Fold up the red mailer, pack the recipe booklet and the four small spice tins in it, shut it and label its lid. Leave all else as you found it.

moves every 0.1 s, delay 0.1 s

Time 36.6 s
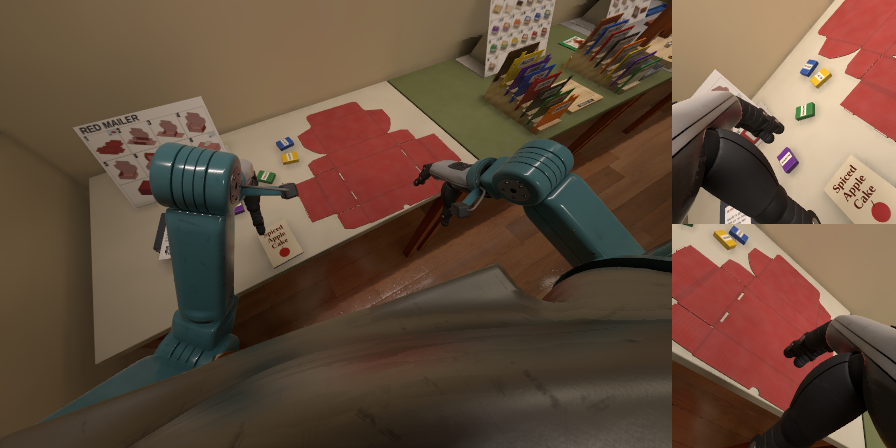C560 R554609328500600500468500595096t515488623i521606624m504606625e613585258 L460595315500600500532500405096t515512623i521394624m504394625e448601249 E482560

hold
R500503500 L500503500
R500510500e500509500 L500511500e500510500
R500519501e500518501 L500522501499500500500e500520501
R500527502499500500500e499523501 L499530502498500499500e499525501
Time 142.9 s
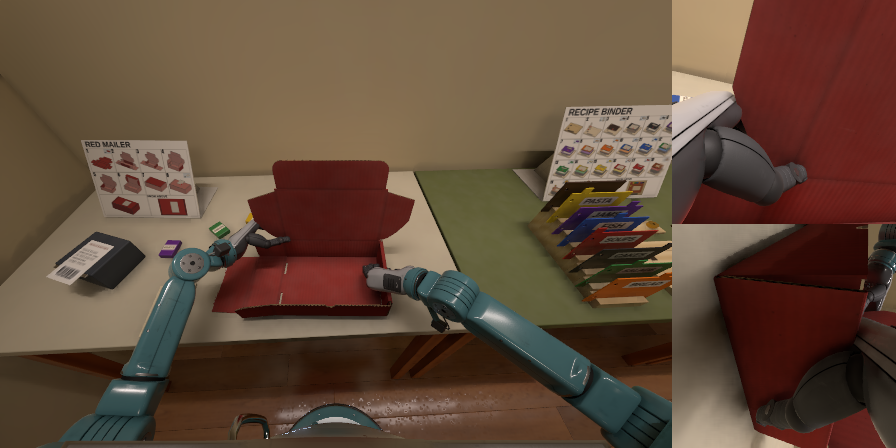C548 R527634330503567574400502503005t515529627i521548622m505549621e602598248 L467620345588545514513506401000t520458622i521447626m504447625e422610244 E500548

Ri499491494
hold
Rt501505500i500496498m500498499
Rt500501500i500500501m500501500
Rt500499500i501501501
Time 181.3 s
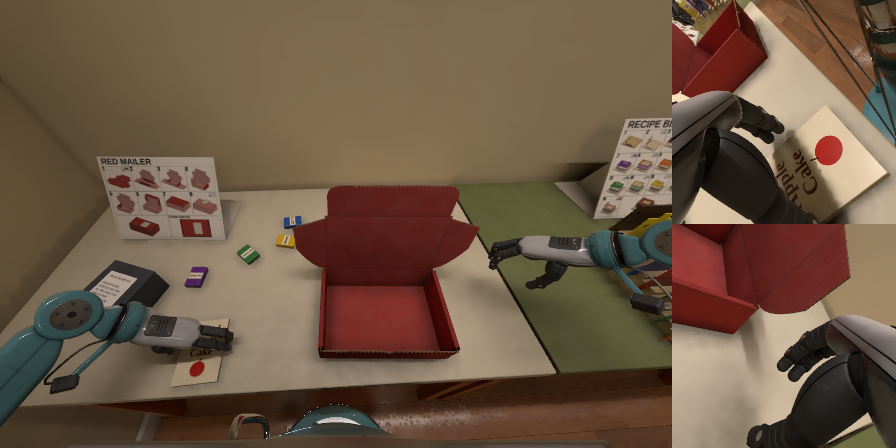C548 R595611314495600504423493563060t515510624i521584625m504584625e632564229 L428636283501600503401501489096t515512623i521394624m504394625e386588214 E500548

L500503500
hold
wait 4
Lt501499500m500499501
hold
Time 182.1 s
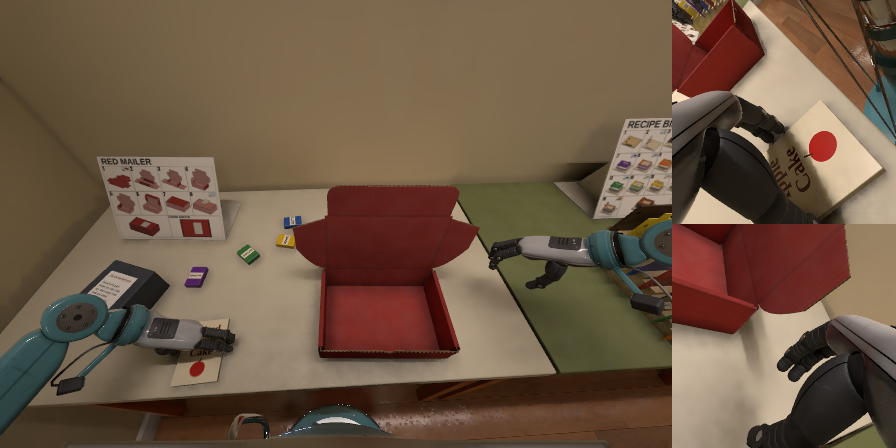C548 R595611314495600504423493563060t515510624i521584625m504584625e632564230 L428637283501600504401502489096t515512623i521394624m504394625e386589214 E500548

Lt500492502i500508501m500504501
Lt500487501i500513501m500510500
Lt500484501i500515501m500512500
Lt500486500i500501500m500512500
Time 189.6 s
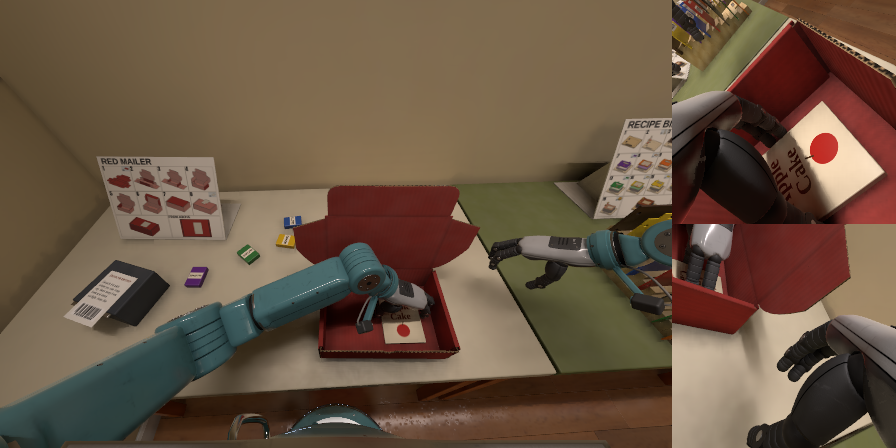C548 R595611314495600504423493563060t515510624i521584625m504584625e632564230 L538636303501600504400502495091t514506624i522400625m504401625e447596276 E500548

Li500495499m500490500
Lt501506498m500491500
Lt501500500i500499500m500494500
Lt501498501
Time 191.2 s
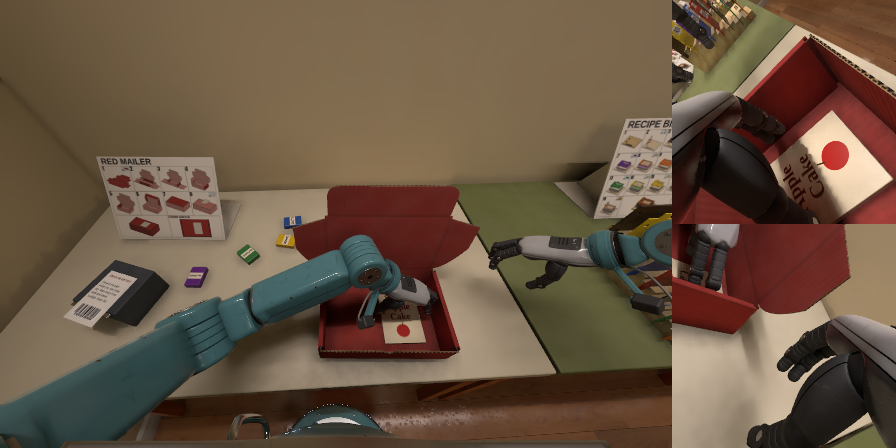C548 R595611314495600504423493563060t515510624i521584625m504584625e632564229 L538627303501600504400501495096t515510624i522395625m504394625e447594279 E500548

L500454500
L500464500e502483516
L501482500
L500496500
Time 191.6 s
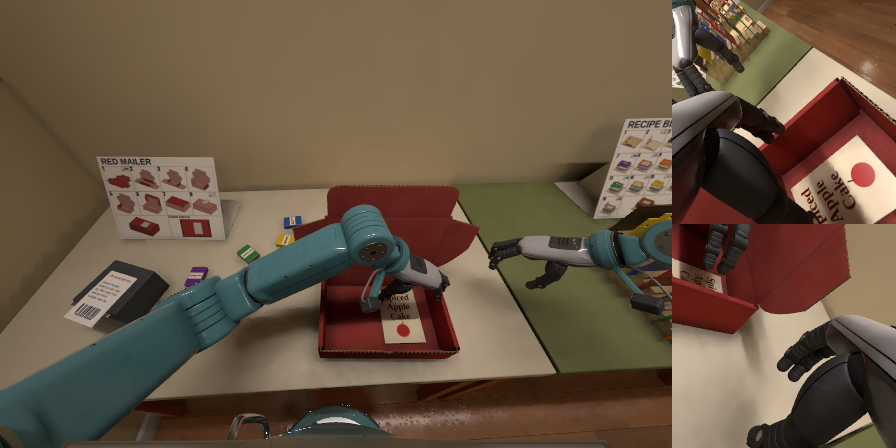C548 R595611314495600504423493563060t515510624i521584625m504584625e632564230 L538613303501600504400501495096t515511623i522395625m504394625e448588285 E500548

hold
hold
L477498505t500494501i499503501m500503500
L454495509500501500500t500488501i499508501m500509500
L442494511t500486501i500512501m500512500
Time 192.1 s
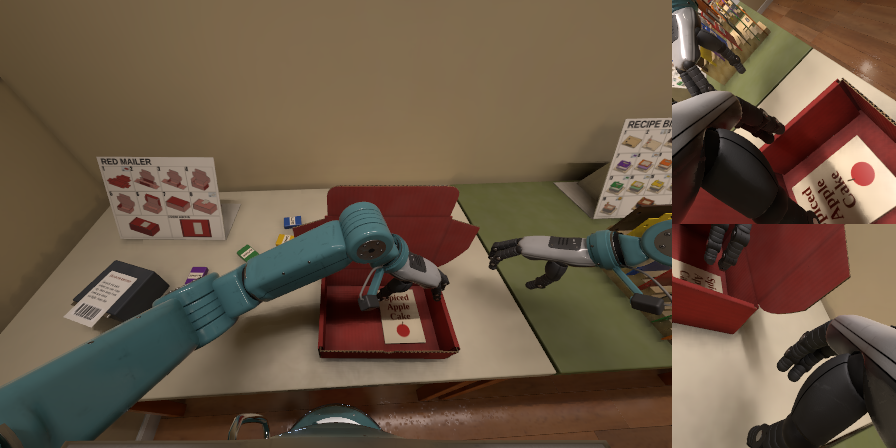C548 R595611314495600504423493563060t515510624i521584625m504584625e631564230 L531612304501600504400501495096t515508624i521397625m504396625e440589285 E500548

L443494511t500488500i500511500m500512500
L444494511t500496500i500509499m500511500
L443494510500501501500t500496500i500503500m500505500
L442495510i500503500m500504500
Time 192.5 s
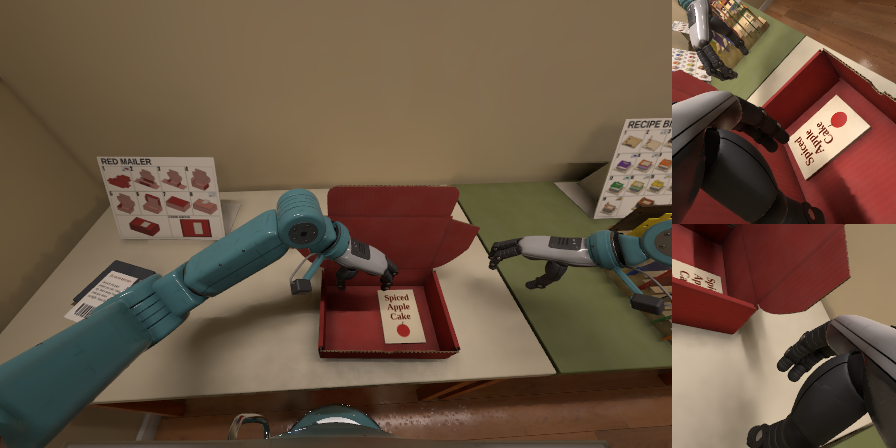C548 R595611314495600504423493563060t515510624i521584625m504584625e632564229 L508609308501600504400501496069t515495625i521412625m504411625e419587282 E500548

L443496511t500494500i500501500m500499500
L443498511499501500500t500499500m500502500
L443500511t500499500
L443502511t500501500i500501500
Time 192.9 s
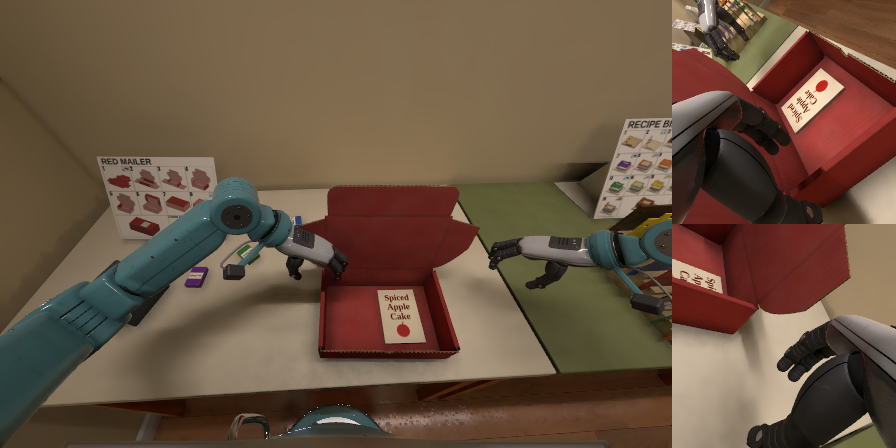C548 R595611314495600504423493563060t515510624i521584625m504584625e632564229 L484608312501600504400501498064t515491625i521413626m504413625e401583275 E500548

L444504511500501501500
L444506511
L444508511
L444510510
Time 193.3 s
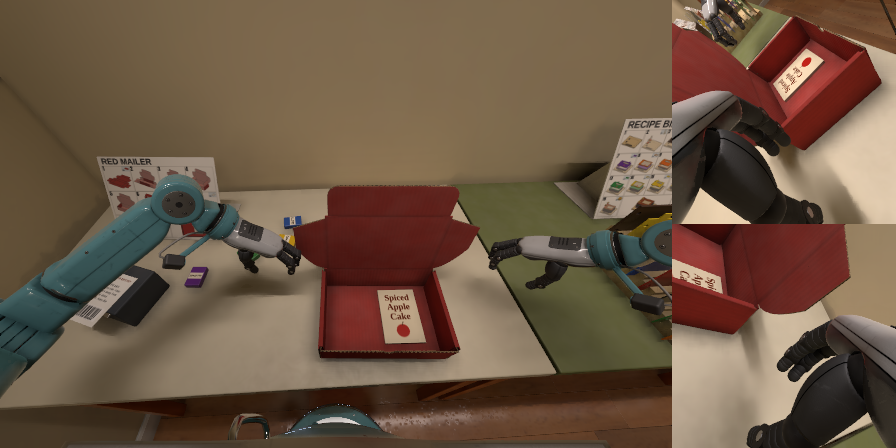C548 R595611314495600504423493563060t515510624i521584625m504584625e632564229 L460610317501600504400501499063t516492625i521414626m504414625e388578266 E500548

L444512510
L445513511500501500500
L445515511
L445515510
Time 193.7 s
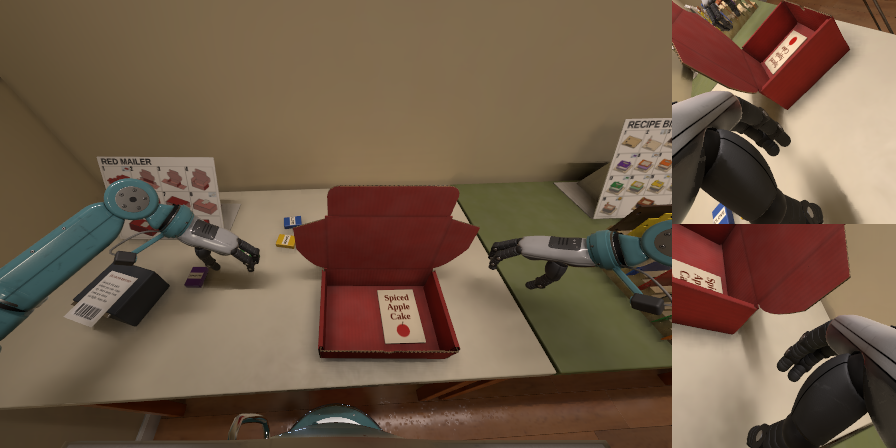C548 R595611314495600504423493563060t515510624i521584625m504584625e632564230 L436615321502600504400502500063t516492625i521414626m504414625e381574259 E500548

L445515510
L446515510
L450514510500501501500
L468508506
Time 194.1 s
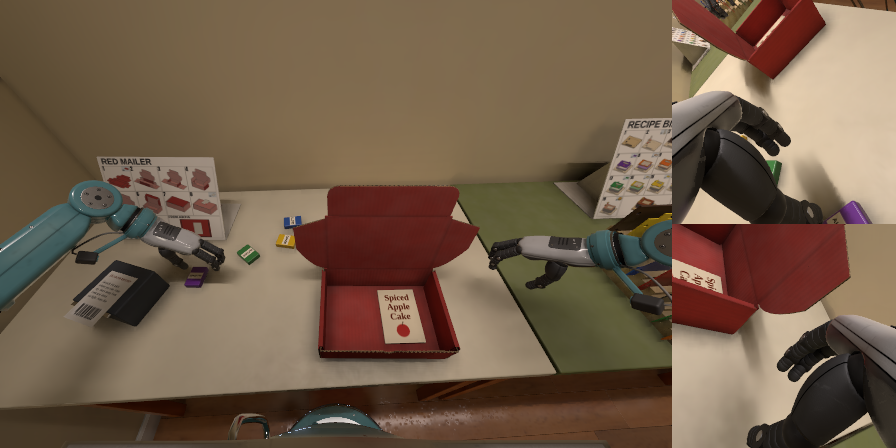C548 R595611314495600504423493563060t515510624i521584625m504584625e632564230 L413621325502600503400502500063t516492625i521414626m504414625e379572258 E500548

L488503502
hold
L501500500
hold
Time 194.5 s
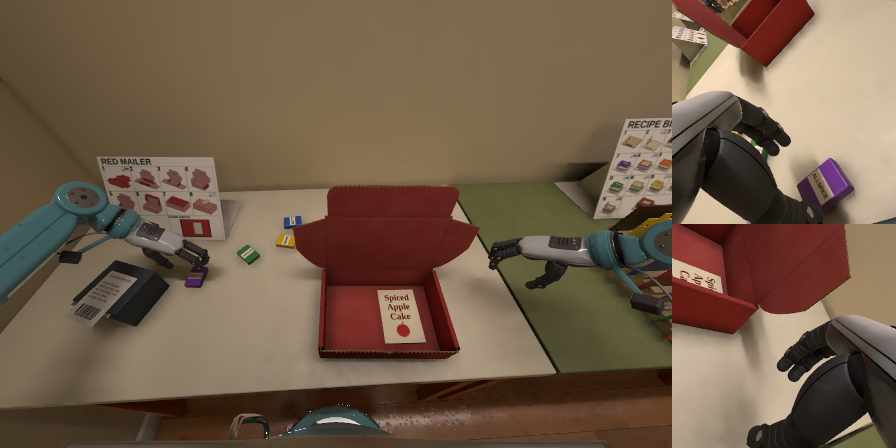C548 R595611314495600504423493563060t515510624i521584625m504584625e632564230 L407623326501600504400501500063t516492625i521414626m504414625e379572258 E500548

hold
hold
L501499500
hold
hold
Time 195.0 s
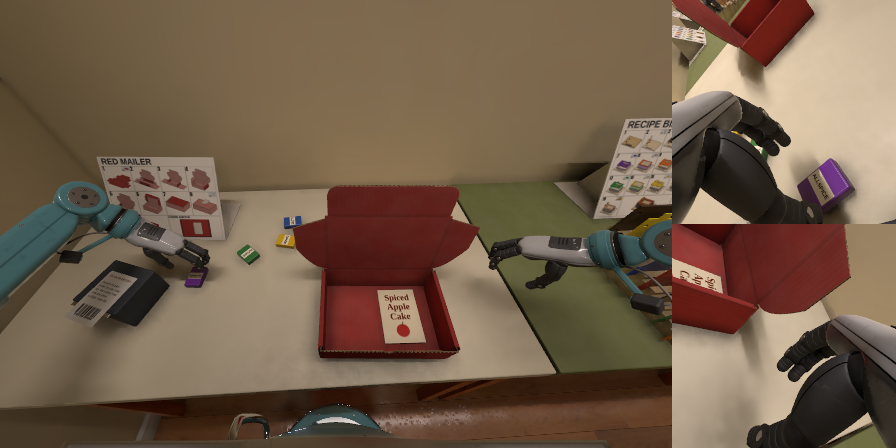C548 R595611314495600504423493563060t515510624i521584625m504584625e632564230 L408622326501600504400501501063t516492625i521414626m504414625e379572258 E500548

hold
L499514501
L498527502
L499529502
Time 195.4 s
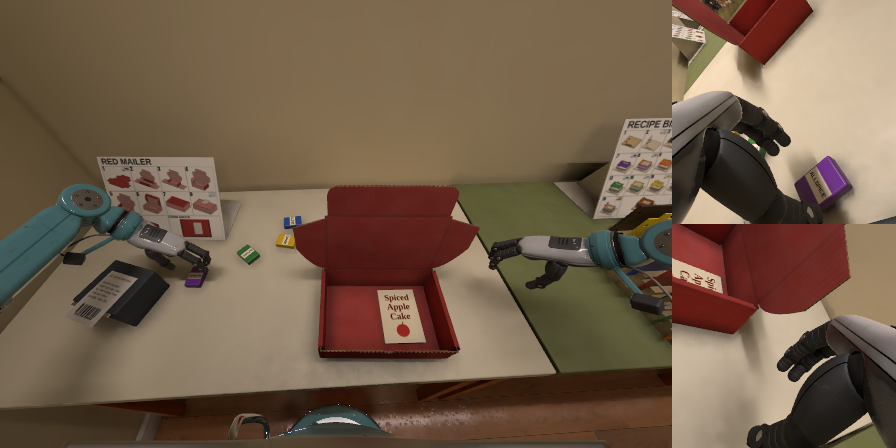C548 R595611314495600504423493563060t515510624i521584625m504584625e632564230 L408628327501600503400501501063t516492625i521414626m504414625e381574259 E500548

L499523502
L500518501
L500515500
L500509500
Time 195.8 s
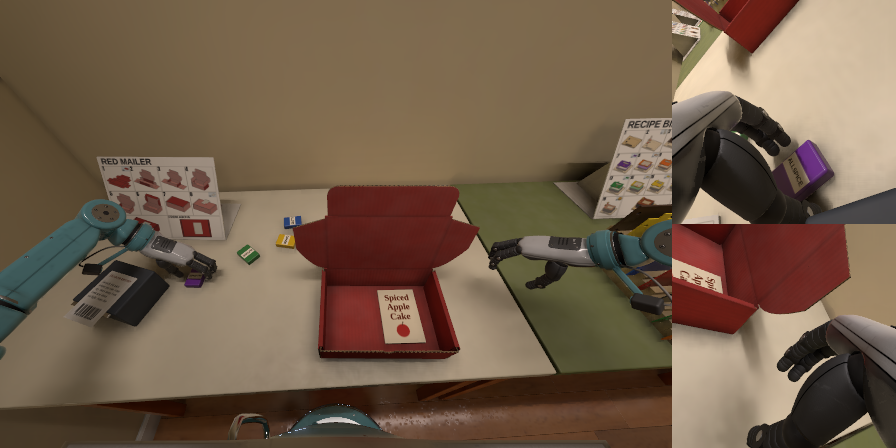C548 R595611314495600504423493563060t515510624i521584625m504584625e632564229 L407636327501600503400501501063t516492625i521414626m504414625e384577260 E500548

hold
hold
Lt499498500i500502500m500503500
Lt499493500i500508500m500508500
Lt499489500i500511500m500512500
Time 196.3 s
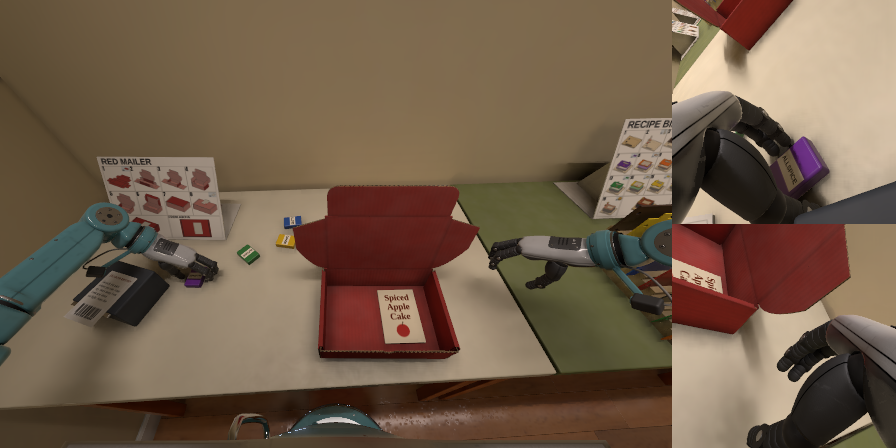C548 R595611314495600504423493563060t515510624i521584625m504584625e632564230 L407637327501600503400501500061t515491625i521415626m504415625e384577260 E500548

Lt500489500i500512500m500512500
Lt500490500i500512500m500512500
Lt500490500i500513500m500512500
Lt500497500i500503500m500502500
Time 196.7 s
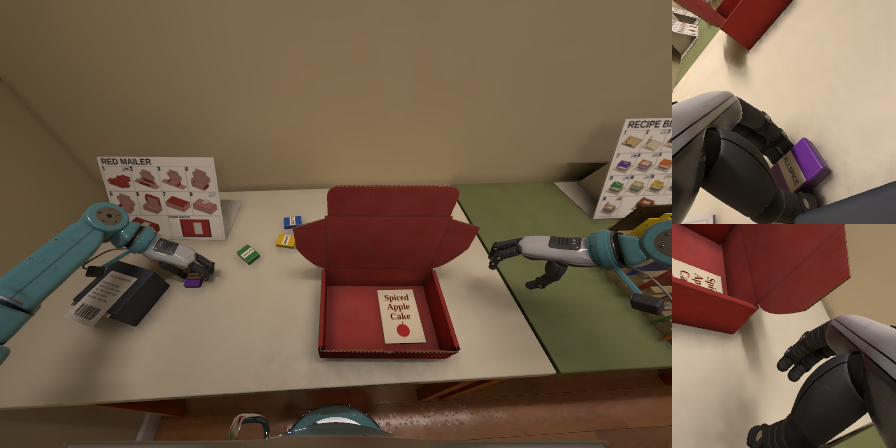C548 R595611314495600504423493563060t515510624i521584625m504584625e632564230 L407637327501600504400501500037t515482625i521429626m504430626e384577260 E500548

Lt501494499i500502499m500500499
Lt501488497i500505498m500501498
Lt501483496i500510497m500504498
Lm500505498
Lt501483497i500512497m500507498
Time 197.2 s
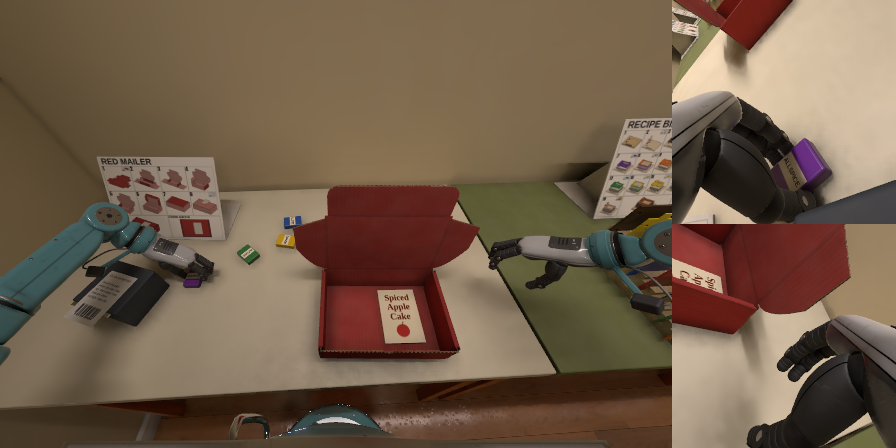C548 R595611314495600504423493563060t515510624i521584625m504584625e632564230 L407637327501600504400501500035t515480624i521430625m504430625e384577260 E500548

hold
hold
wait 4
L500498500
L500486500
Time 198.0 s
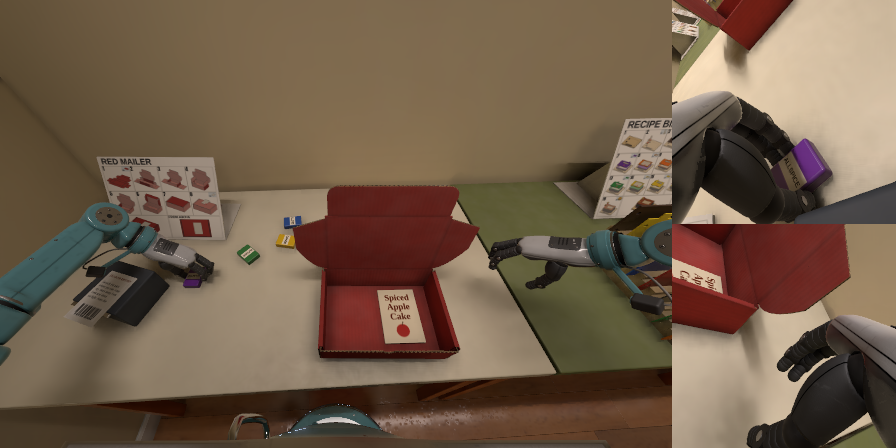C548 R595611314495600504423493563060t515510624i521584625m504584625e632564229 L407637327501600503400501501035t515481624i522431625m504431625e384577260 E500548

L502473500
L515467496501499500500
L531470492501498500500
L544479489500497500500
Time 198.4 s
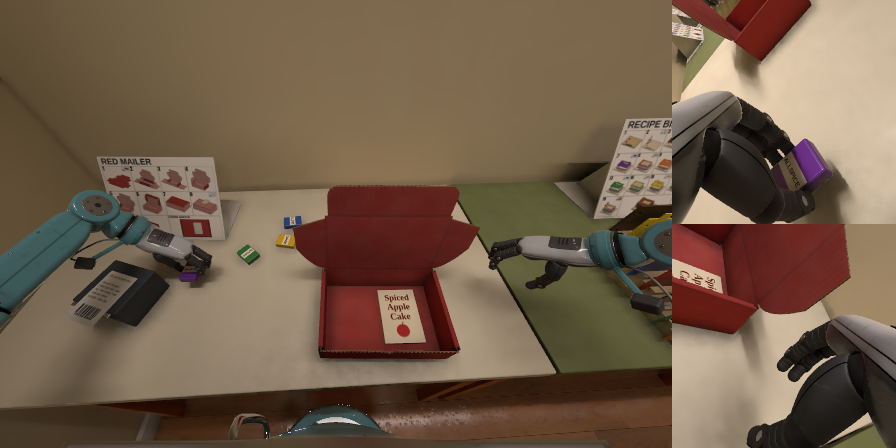C548 R595611314495600504423493563060t515510624i521584625m504584625e632564230 L414625325500600505400500499035t515481624i522431625m504431625e380574257 E500548

L551487487500496499500e498501494
L555491486500496499500e500503497
L555491486501497499500
L555491486501497499500
